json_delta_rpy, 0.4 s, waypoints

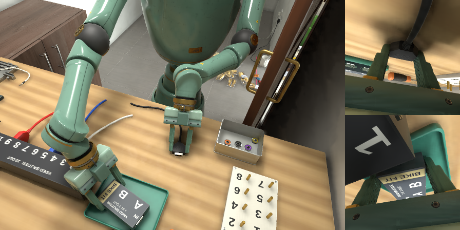R 667 -390 23, 33 30 -89, -67 74 0, 66. L 563 -177 17, 61 -22 -76, 34 94 0, 39. Camera 941 -330 607, -64 21 -74, 24 97 6

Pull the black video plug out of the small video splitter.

{"right": {"position": {"x": 0.5, "y": -0.1, "z": -0.8}, "rotation": {"roll": 0.1, "pitch": 0.0, "yaw": 0.0}, "grip": 0.72}, "left": {"position": {"x": -0.6, "y": -0.4, "z": -0.6}, "rotation": {"roll": 0.1, "pitch": -0.5, "yaw": 0.0}, "grip": 0.49}}
